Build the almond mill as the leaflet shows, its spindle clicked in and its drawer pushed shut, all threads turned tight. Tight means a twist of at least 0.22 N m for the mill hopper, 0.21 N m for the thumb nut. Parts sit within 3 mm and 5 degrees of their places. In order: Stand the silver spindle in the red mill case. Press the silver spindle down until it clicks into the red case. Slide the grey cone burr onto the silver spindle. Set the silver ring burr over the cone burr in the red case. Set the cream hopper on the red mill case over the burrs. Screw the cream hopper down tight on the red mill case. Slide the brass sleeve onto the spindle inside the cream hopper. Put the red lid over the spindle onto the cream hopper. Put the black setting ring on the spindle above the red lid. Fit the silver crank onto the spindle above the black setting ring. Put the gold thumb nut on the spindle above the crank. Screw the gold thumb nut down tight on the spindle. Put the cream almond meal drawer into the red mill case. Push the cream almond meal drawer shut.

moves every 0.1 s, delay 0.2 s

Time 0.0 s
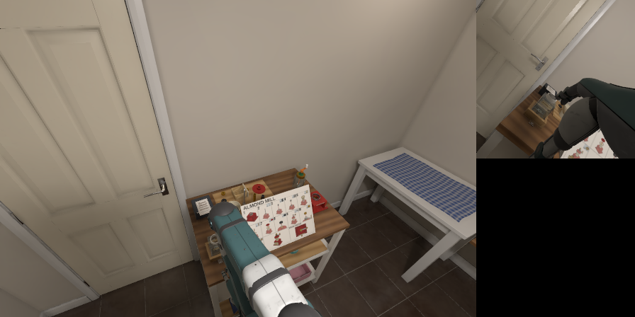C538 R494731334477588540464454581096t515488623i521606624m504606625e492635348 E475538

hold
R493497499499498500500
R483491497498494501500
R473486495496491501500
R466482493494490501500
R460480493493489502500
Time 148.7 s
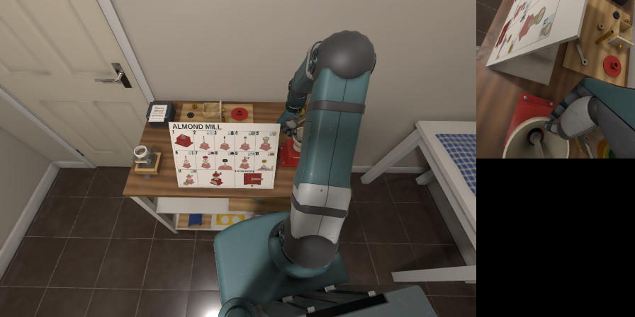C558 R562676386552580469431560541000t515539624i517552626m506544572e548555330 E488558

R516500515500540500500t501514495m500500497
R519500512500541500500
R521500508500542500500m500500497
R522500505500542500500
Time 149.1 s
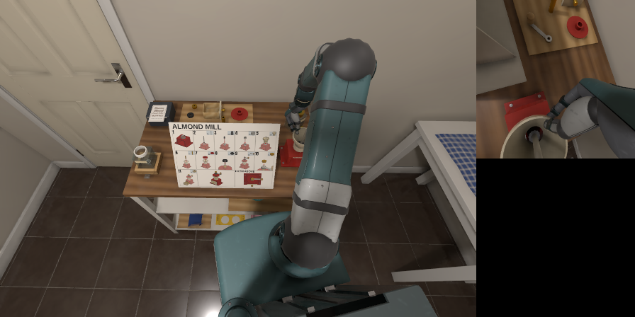C558 R568676393521580444472560575000t517540624i520553626m506544568e554561335 E488558

R523500501500542500500
R522500496500542500500m500500497
R521500493500542500500
R520500489500542500500
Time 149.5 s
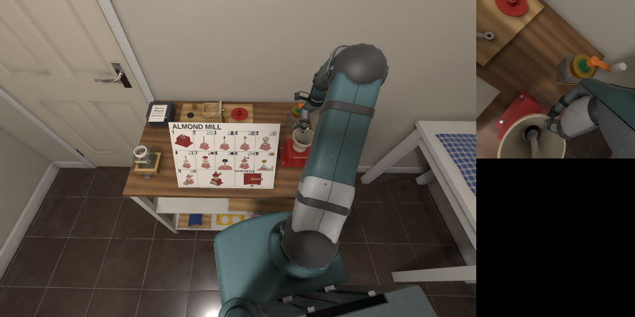C558 R575676393488580441516560578000t517540624i520553626m506544566e559562335 E488558

R518500486500542500500m500501499
R515499483500541500500
R511500481499540501500
R508500480499539501500
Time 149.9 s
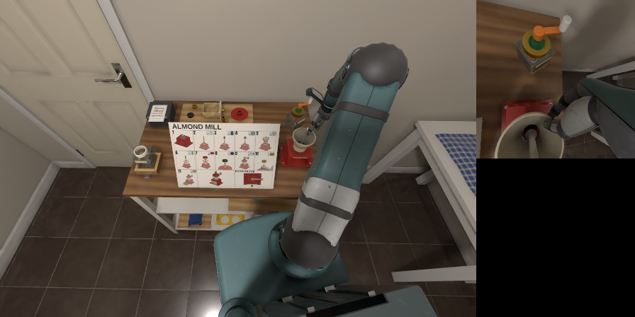C558 R583676388452580465564560549000t517540624i520553626m506545563e565559329 E488558

R505500479500539500500
R501499479500538500500
R498500480499537501500
R495500481499536501500
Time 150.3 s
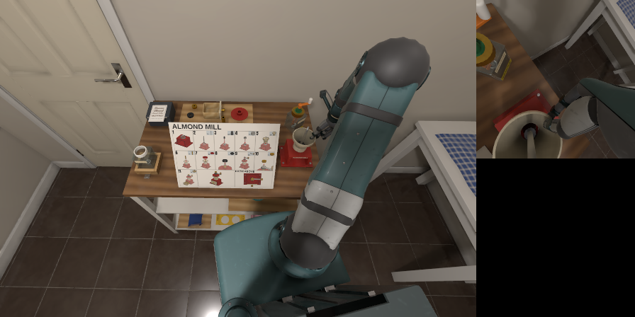C558 R585676381440580498580560504000t518540624i520553626m506545563e566553323 E488558

R493500482500535500500
R490500484500534500500
R488499486500533500500
R487499488500532500500
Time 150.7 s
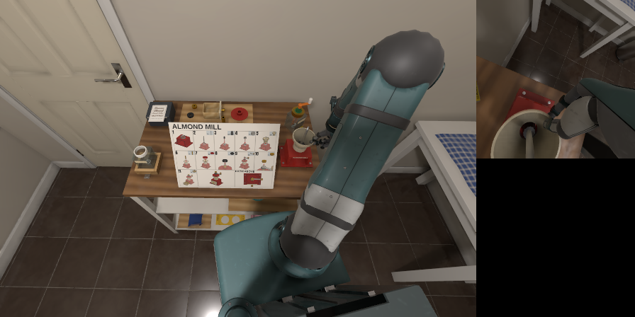C558 R582677375446580526573560467000t518540624i520553626m506545563e564549319 E488558

R485499490499532500500
R484499492499531500500
R485500494500530500500
R484500497500529500500
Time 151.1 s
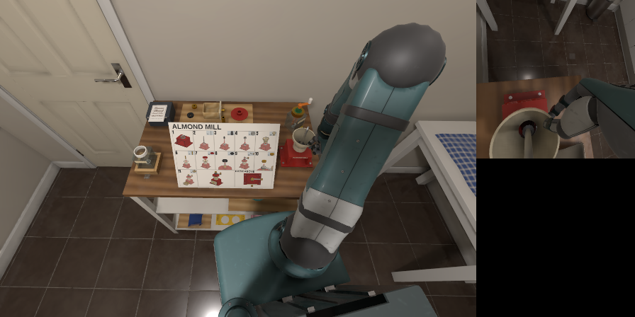C558 R576677371467580550544560433000t518540624i520553626m506545563e558545315 E488558

R483500499500529500500
R484500501501528500500
R486500502501526500500
R489499503500521500500
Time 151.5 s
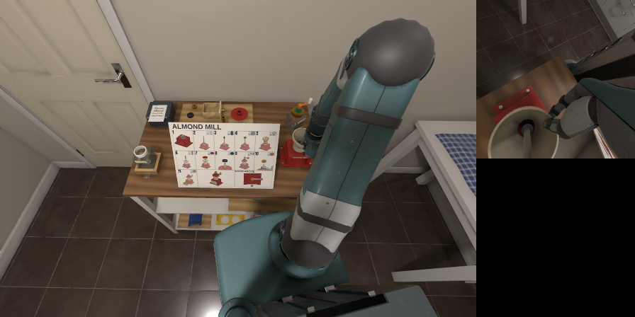C558 R570677371491580559511560421000t518540624i520553626m506545563e553544316 E488558

R492500503500514500500
R496500502501507500500
hold
hold
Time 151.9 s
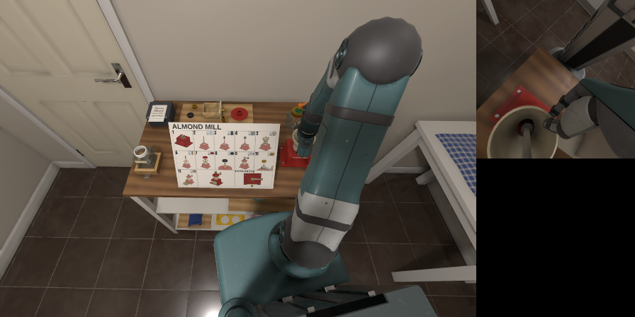C558 R568677372505580559493560420000t518539624i520553626m506545563e551544317 E488558

Rt500510496i500487494
Rt500503499i500496499
Rt500499500i500501500
Rt500497500i500503500
Rt499494500i500506499m500500501
Rt497491500i498509499m500499505
Rt497494500i496508499m500500506
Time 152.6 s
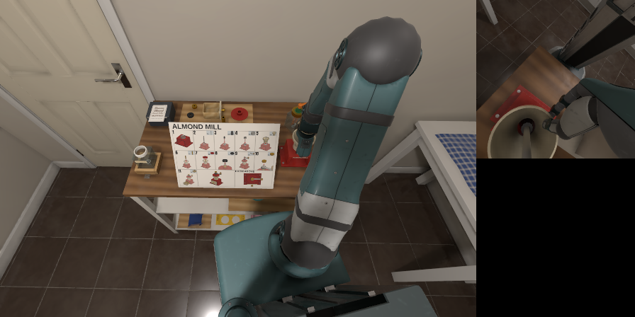C558 R568677372505580560493560420000t519538624i520555626m506545563e551544317 E488558

Rt498498500i497504500m500500506
R501500499500498500500i498500500m500500506
R503500498500493500500m500500502
R507499497500486500500i499499500m500500502
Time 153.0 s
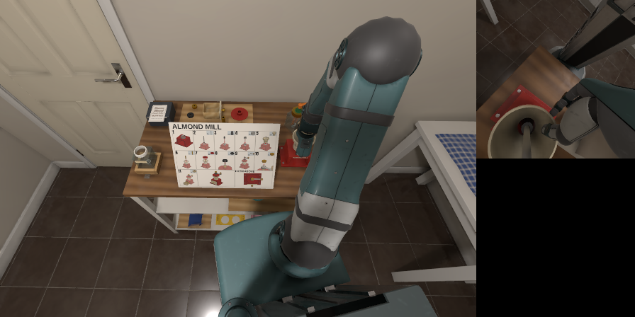C558 R568677372505580560493560421008t516531624i516564625m506544569e551544317 E488558

R513499497500477500500t499500500i499499500m500500502
R517500497500470500500
R519501499500467500500
R519500503500465500500m500500501
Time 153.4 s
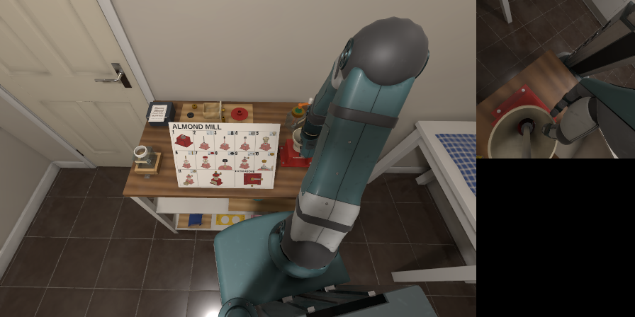C558 R571677371489580559515560422007t515532624i515563625m506544573e555544315 E488558

R518500506500464500500
R518500509500463500500
R516500511500463500500
R515500514500462500500
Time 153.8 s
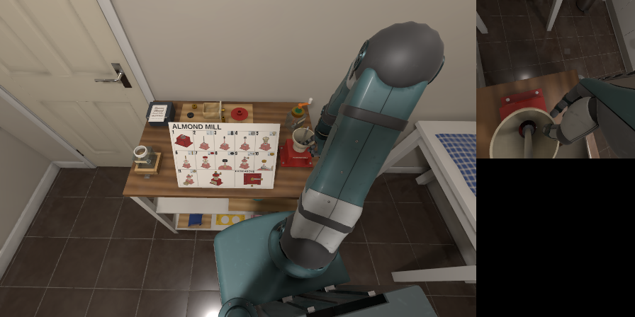C558 R577677371464580548548560436006t515532624i515562625m506544574e559545316 E488558

R513500517500460500500
R510500520501459500500
R506500522501457500500
R502500523501456500500
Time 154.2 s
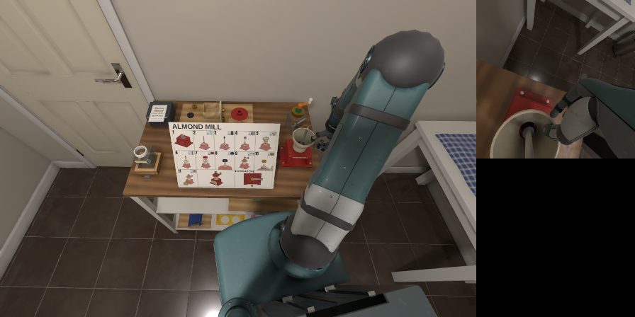C558 R584677377442580515577560479006t515532624i515562625m506544574e565551321 E488558

R497500524500455500500
R492500524500453500500
R489500522501453500500
R486499518501456500500
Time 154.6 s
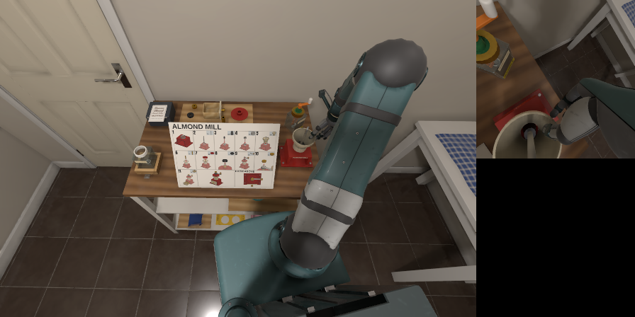C558 R584677386445580475573561532006t515532624i515562625m506544574e566558328 E488558

R486499512500465500500
R490500507500476500500
R495501503500488500500
hold
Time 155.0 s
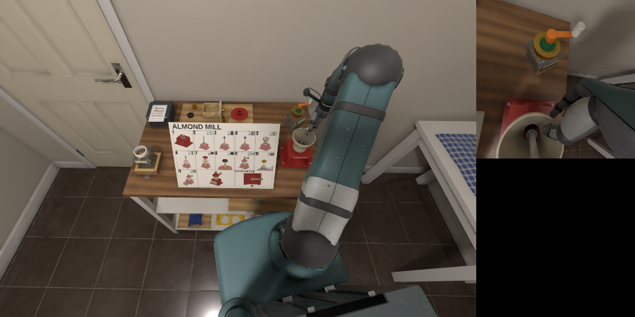C558 R579677392468580449542560568006t515532624i515562625m506544574e563562333 E488558

hold
hold
Rt500503500i500496500
hold
Ri501495500
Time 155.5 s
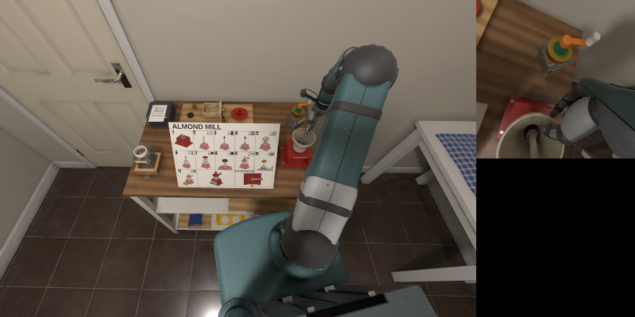C558 R579677392472580447538560570006t515532624i515562625m506544574e562562333 E488558

Rt500503500i501495500
Ri501495500
Rt500503500i500495500
Rt500503501i500495500
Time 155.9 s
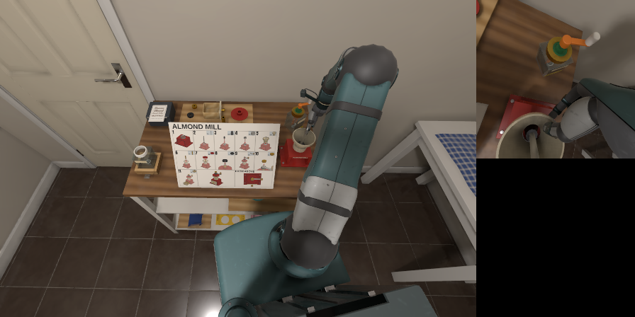C558 R579677392471580447538560570000t515536624i516556626m506544574e562562333 E488558

Rt500503501i500500499
Rt500504500i500501499
Rt500504498i501494498
Rt501509496i502487496m500500498
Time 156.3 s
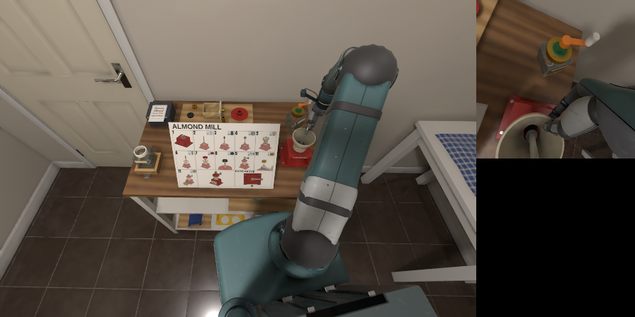C558 R579677392471580447538560570000t515537625i516554626m506544574e562562333 E488558

Rt501514494i503480493m500500497
R502499499500504500500t502515494i504480492m500500497
R505499496500512500500m500500497
R509499492500522500500t499514495i499482492m500500497
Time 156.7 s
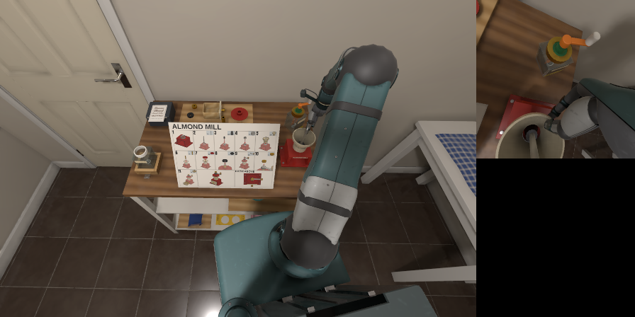C558 R579677392470580448540560569000t517540624i521552626m506544571e563562333 E488558

R513499487500532500500t501514495m500500497
R513499484500537500500m500500497
R510499482499538500500
R507499481499538501500m500500497
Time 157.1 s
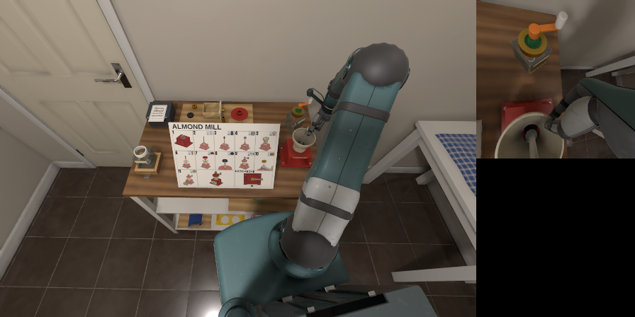C558 R583677388451580466566560546000t515540624i516552626m506544568e565559329 E488558

R505499480500537500500
R501499480500536500500
R498499480499536501500m500501498
R496499481499535501500
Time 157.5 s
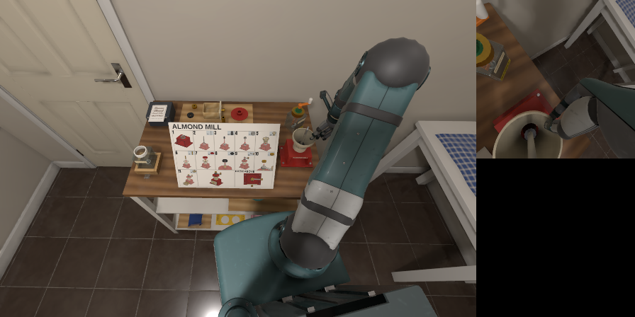C558 R584677381440580498580560504000t516540624i516552626m507544565e566553323 E488558

R493499483500534500500
R491499484500533500500
R489499485499532501500
R488499488499531501500
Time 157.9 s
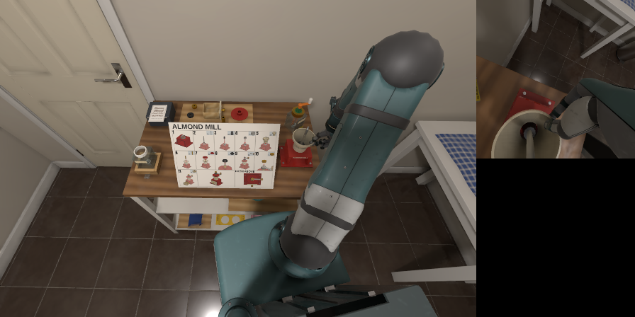C558 R582677375447580529571560463000t516539624i516552626m507545563e563548318 E488558

R487499490500530500500
R486498492500529500500
R485498493500529500500
R484499495500529500500
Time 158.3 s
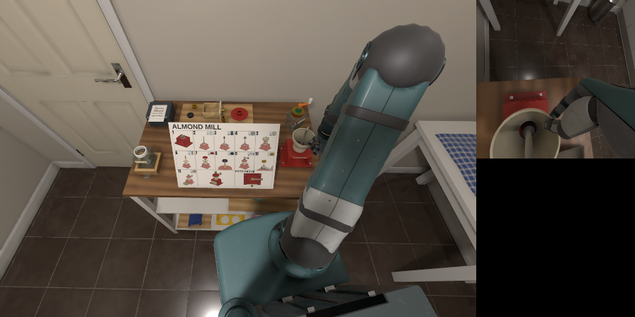C558 R577677371463580547550560438000t516539624i516552626m507545563e560546316 E488558

R484498498500528500500
R484498500500527500500
R485498501500527500500
R487498502500523500500
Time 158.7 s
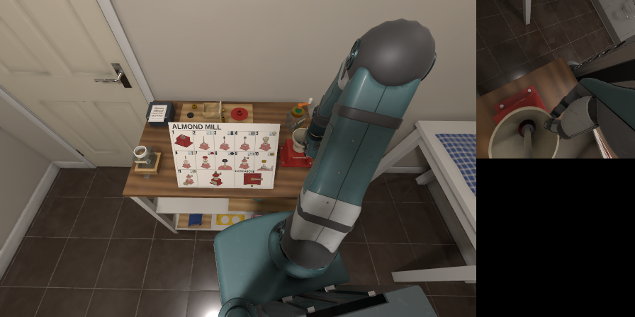C558 R572677371486580558519560422000t516540624i516553626m507545563e555544316 E488558

R489498503500516500500
R491499503501509500500t496514494m500500499
R494499502
Rt492512495
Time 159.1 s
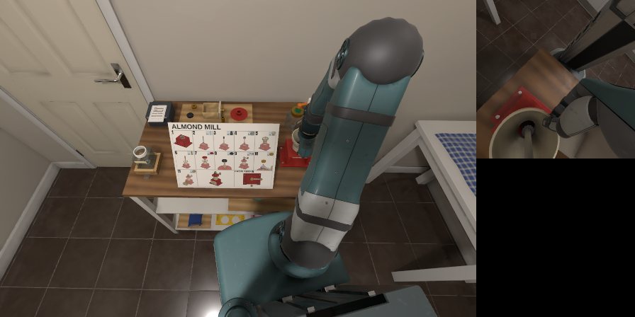C558 R568677372505580559493560420000t522541623i516552626m507545563e551544317 E488558

hold
R498500500500500500500
hold
hold
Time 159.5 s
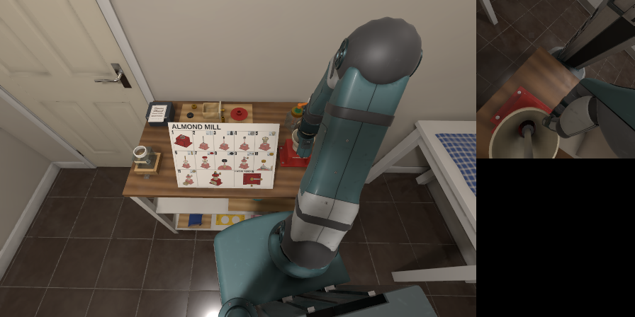C558 R568677371505580559492559420000t521541623i516552626m507545563e551544317 E488558

hold
Rt491513495i503481492
R497499501t495507497i502489496
R496498501t500501500i500499500
R496498502t500498500i499502500
Rt500496500i499503500
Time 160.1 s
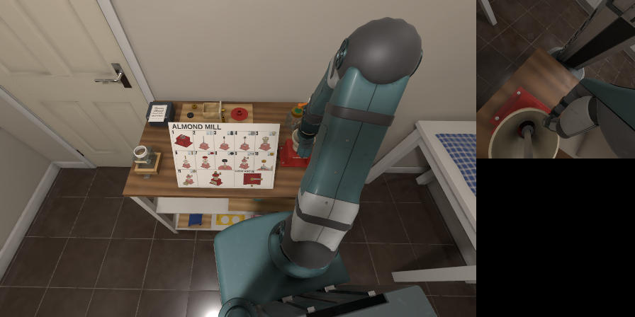C558 R568677371505581559492559420000t521540624i518553626m507545563e551544317 E488558

Rt498490500i498511499m500499502
Rt495487500i497518499m500499506
R500500500501500500500t495491500i498517498
Rt496497501i500506499
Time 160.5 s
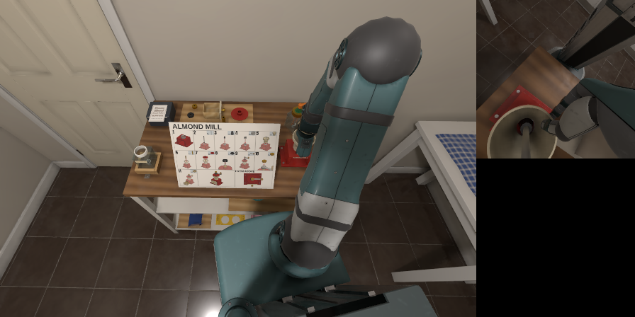C558 R568677372505580559493560420006t520531624i515561626m507544565e551544317 E488558

Ri501498500m500498504
Ri501495500m500498504
Rt499501500
Rm500500502
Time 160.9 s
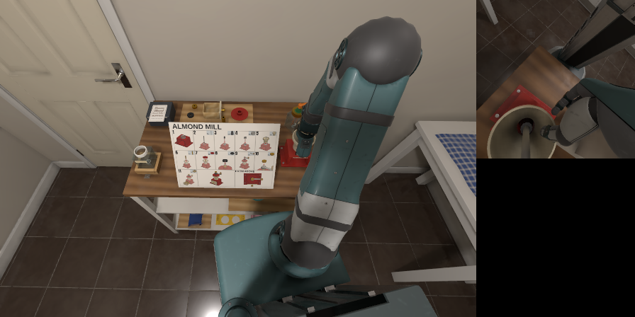C558 R567677372506580560493560421012t516528625i515567625m507542571e551544317 E488558

Rm500501502
hold
R500498499
R499493496m500501501
R499487493501500500500
R499481491503500499500
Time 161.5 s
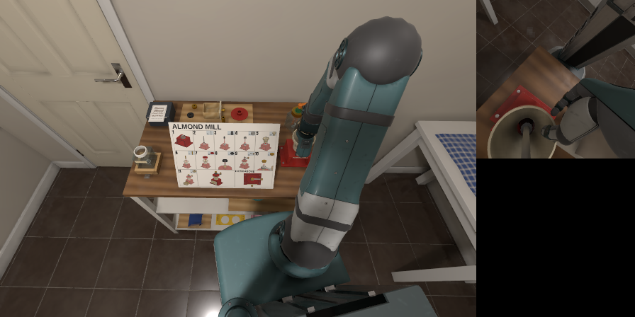C558 R567676371505580560493560421011t515529625i516566625m507543573e551543315 E488558

R499476491507500498500
R499473493511500497500
R500472495513500497500
R500472497513500497500
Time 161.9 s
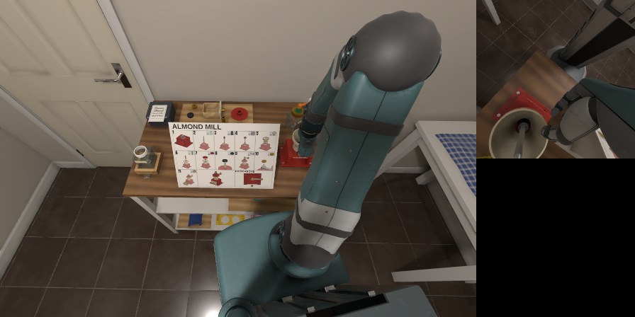C558 R567667368507575566494566426011t515529625i516566625m507543574e548536303 E488558

R500478498509500498500
R500490499504500499500
R500498501
hold
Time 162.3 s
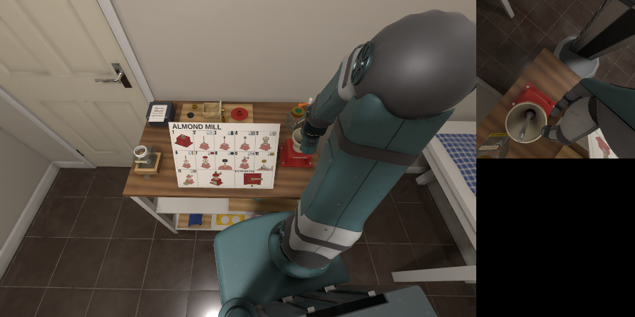C558 R567657367510564577497577436011t515529625i516566625m507543574e545532293 E488558

hold
R493498511500494499500t500497500i500503500
R486497523500486497500
R481497532501479496500
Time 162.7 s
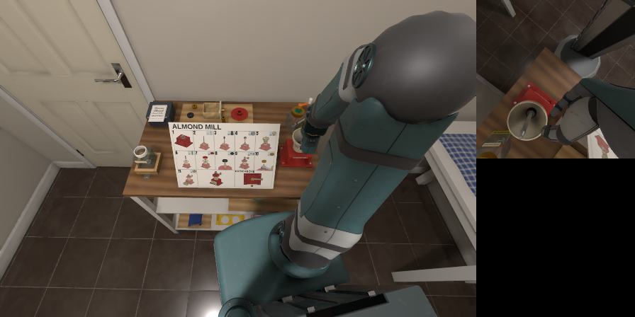C558 R567656368509563577498578437011t515529625i516566625m507543574e545532293 E488558

R478496537501474494500
R476496538501470493500
R475496539501469492500
R476495539502469492500
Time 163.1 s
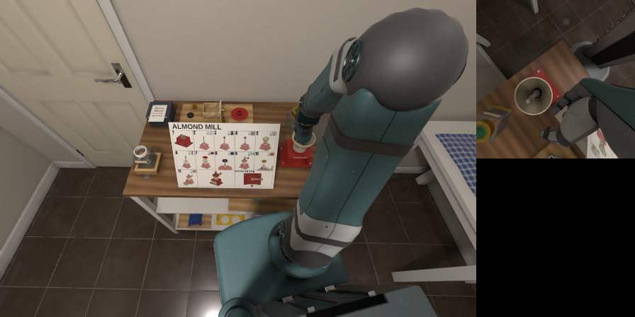C558 R557654382487562577525577442015t515526625i516569625m507543574e544535301 E488558

R477495537502469492500
R477497535502469491500
R476500533502469491500
R474503530503469491500
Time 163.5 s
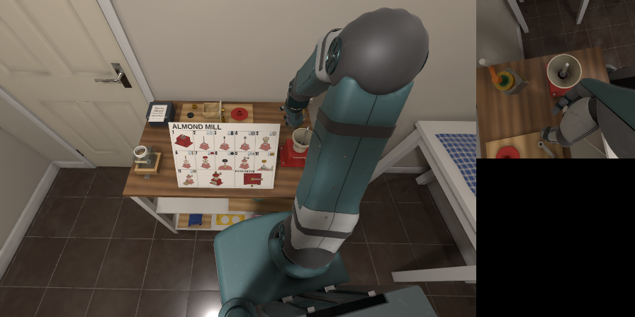C558 R546653399460564565557573463015t515526625i516569625m507543574e542539310 E488558

R473505527503469491500
R472509523503469491500
R471512520503469490500
R470515518503469490500
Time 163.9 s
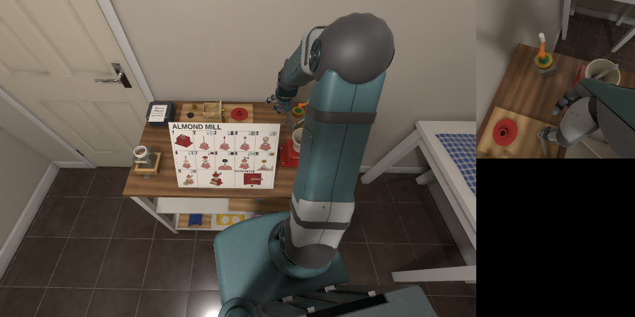C558 R536654409444569547575566493015t515526625i516569625m507543574e541543317 E488558

R468517515503469490500
R468519513503470490500
R467520512504470490500
R466521512504470490500
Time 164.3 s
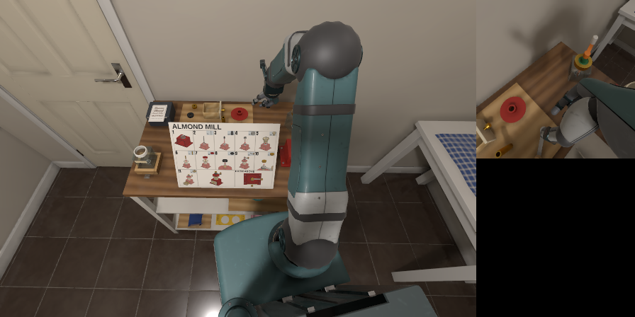C558 R523661416439576521578553533015t515526625i516569625m507543574e536550325 E488558

R465521512504470490500
R462522512504470490500
R461523513504470490500
R462523512504473491500
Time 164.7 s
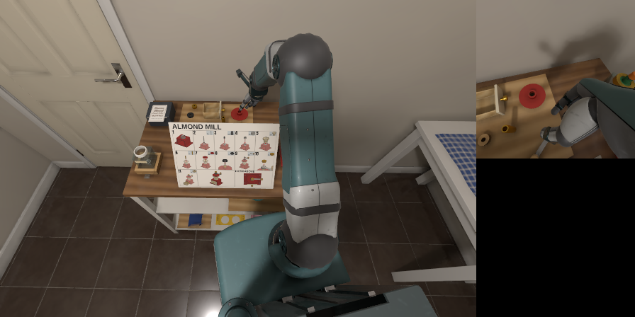C558 R507672422449586496558538572015t515526625i516569625m507543574e528561335 E488558

R464522511504477493500
R468519509503481494500
R473516507503486496500
R485509504502492498500
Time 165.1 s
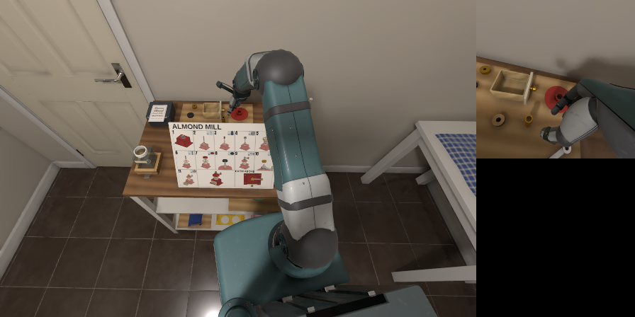C558 R492682427465592483530529591015t515526625i516569625m507543574e521572342 E488558

R495502501
hold
hold
R499508499
